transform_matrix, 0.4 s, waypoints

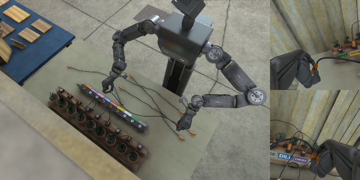R 528 -240 199, 43 22 -88, 87 -34 34, 3, tips 15 27 90, 15 48 92, 6 38 53, -9 36 47, -18 35 43. L 468 246 198, 33 -24 -91, -90 -35 -24, 3, tips 13 -27 90, 15 -48 91, 6 -38 52, -8 -36 47, -18 -35 43. Base. Camera 928 265 1314, -41 -29 -87, -58 81 0
right matrix: 0.225 0.874 0.430 0.528 0.914 -0.343 0.218 -0.240 0.338 0.344 -0.876 0.199; gripper: 0.003; thumb: 0.015 0.027 0.090; index: 0.015 0.048 0.092; middle: 0.006 0.038 0.053; ring: -0.009 0.036 0.047; little: -0.018 0.035 0.043
left matrix: 0.268 -0.905 0.332 0.468 -0.904 -0.355 -0.239 0.246 0.334 -0.236 -0.913 0.198; gripper: 0.003; thumb: 0.013 -0.027 0.090; index: 0.015 -0.048 0.091; middle: 0.006 -0.038 0.052; ring: -0.008 -0.036 0.047; little: -0.018 -0.035 0.043
base: 0.000 0.000 0.000

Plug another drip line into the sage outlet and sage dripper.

right matrix: 0.225 0.874 0.431 0.528 0.913 -0.343 0.221 -0.241 0.341 0.344 -0.875 0.200; gripper: 0.000; thumb: 0.016 0.034 0.088; index: 0.016 0.043 0.089; ring: -0.009 0.036 0.046; little: -0.018 0.034 0.043
left matrix: 0.267 -0.904 0.333 0.467 -0.904 -0.355 -0.237 0.245 0.333 -0.238 -0.913 0.199; gripper: 0.000; thumb: 0.014 -0.034 0.087; index: 0.016 -0.042 0.088; ring: -0.008 -0.035 0.047
base: 0.021 0.022 0.000
